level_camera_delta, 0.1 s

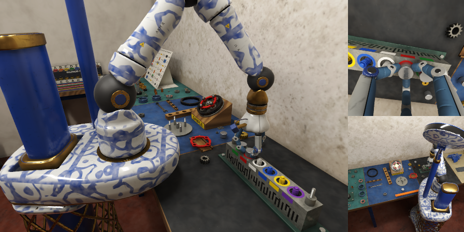R 248 411 595, 0 100 -1, -1 1 100, 25, tips 0 -21 144, 18 10 144, -17 11 143. Base. Camera 509, -2 41 91, 100 4 0

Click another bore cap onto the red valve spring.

R500500500500500500485t500529482i465480472m534479472 B500500500
